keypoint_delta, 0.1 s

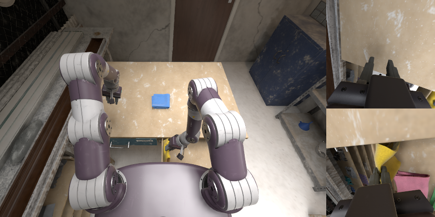R 30 832 284, -53 85 -1, 85 53 0, 9. L -301 660 514, -26 96 6, 96 26 1, 35. Base. Head 0 55. Camera 1650, 0 82 57, 100 0 0

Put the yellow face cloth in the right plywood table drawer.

R503509500503501500495497500 L499500500 E499500
